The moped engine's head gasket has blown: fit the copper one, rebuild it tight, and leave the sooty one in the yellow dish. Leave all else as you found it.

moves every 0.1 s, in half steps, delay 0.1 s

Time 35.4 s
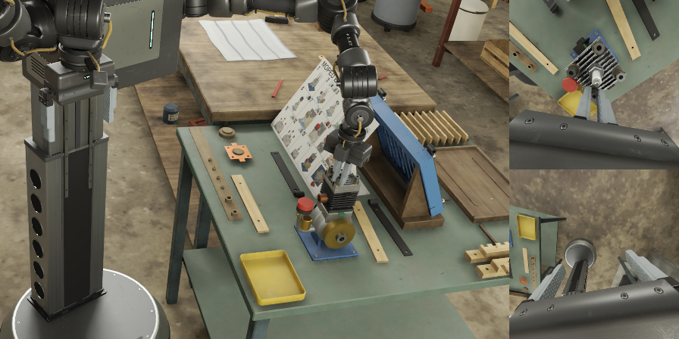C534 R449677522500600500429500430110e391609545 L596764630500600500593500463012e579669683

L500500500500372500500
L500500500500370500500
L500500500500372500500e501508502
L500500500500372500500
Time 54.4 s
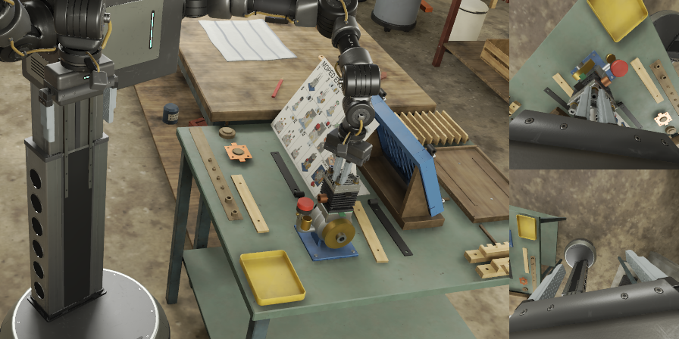C534 R449677522500600500429500430110e391610545 L596763630500600499412500548012e579671684

L501500502501372502500e500496500
L501500502500372500500
L501500502500376500500e500502500
L500500500501382502510
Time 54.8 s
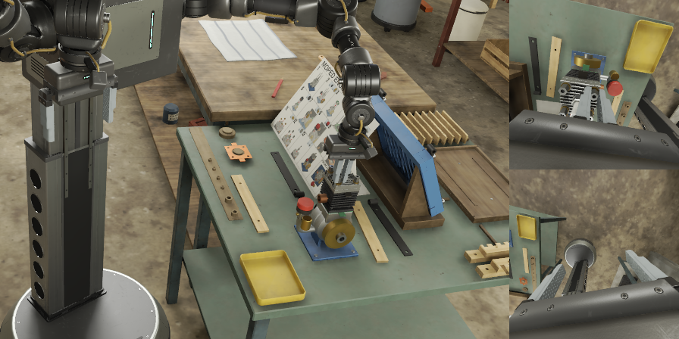C534 R448677522500600500429500430110e391610545 L596763630500600499407500464012e579672685

L498500501500422500509
L498500501500466500500
hold
L500500500501508502500
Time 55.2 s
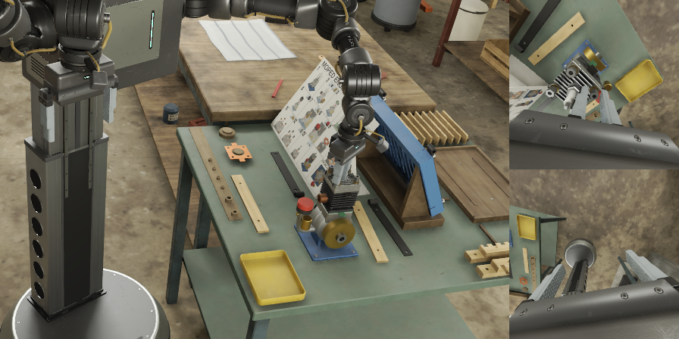C534 R449677522500600500429500430110e391610545 L596763630500600500440500420021e579673685

L500500500500548500500e498484496
L500498500500594500500
L499498498500622500500
L500500500500626500500
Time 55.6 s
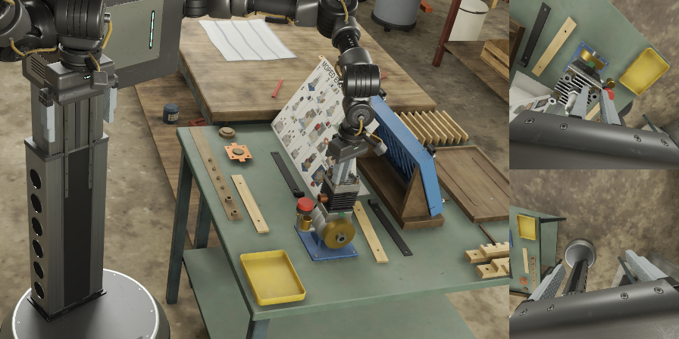C534 R449677522500600500429500430110e391609545 L596763630500600500418500442021e579671684

L500500500500626500500e495476491
L500500500500626500500
L500498500500626500500e497488495
L498498501500626500500
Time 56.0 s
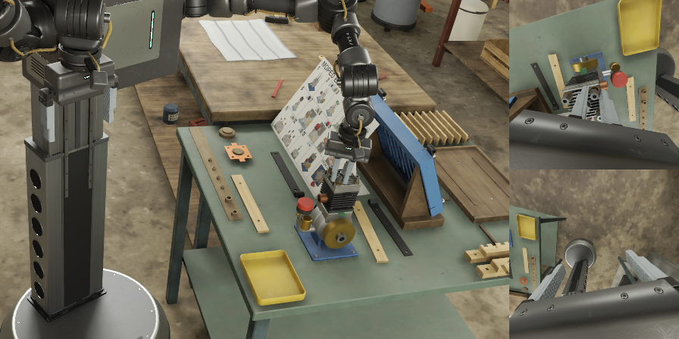C534 R449677522500600500429500430110e391610545 L596763630500600500403500525021e578667682

L500500500500626500500e500500500
L500500500500626500500
L501500502500626500500e501504502
L500498500500626500500e501504502
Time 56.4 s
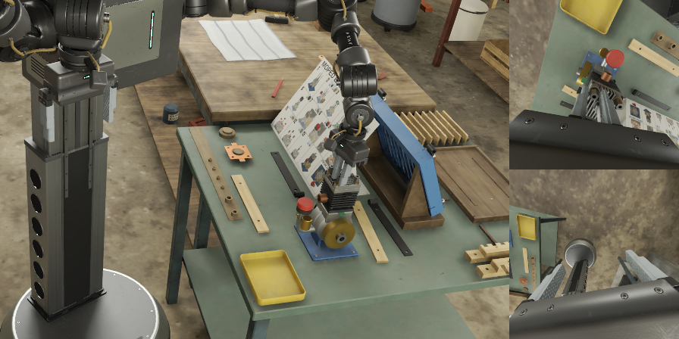C534 R449677522500600500429500430110e391610545 L596763630500600500457500590021e578666682

L500500500500626500500
L500500500498628501500e501502502
L500500500498628501500
L499500503500624500500e501502502
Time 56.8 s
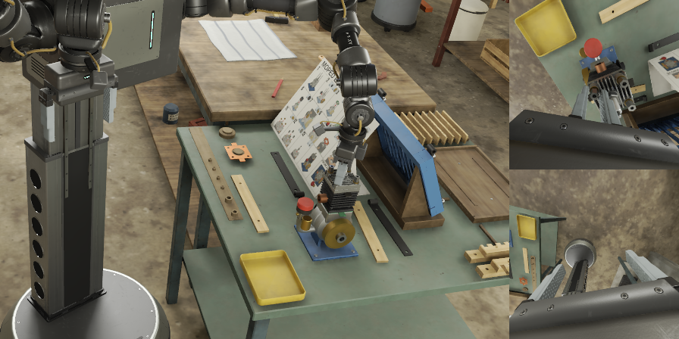C534 R449677522500600500429500430110e391610545 L596763630500600500542500591021e578666682

L500498500499626498500
L500500500500626500500e501504502
L500500500500628500500
L500500500500628500500e501504502
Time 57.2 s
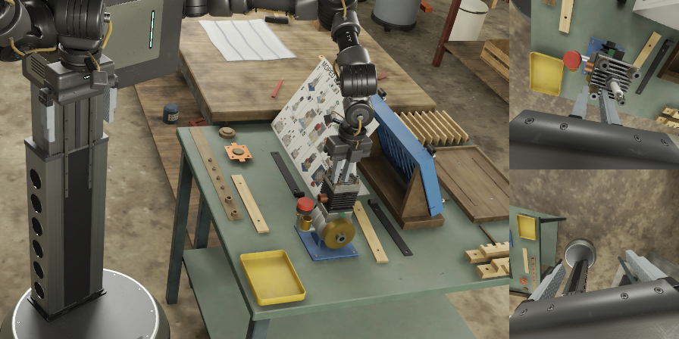C534 R449677522500600500429500430110e391609545 L596763630500600500596500527021e578666682

L500498500500626500500
L501500502500626500500e501506502
L500500500500626500500
L498502501500618500479
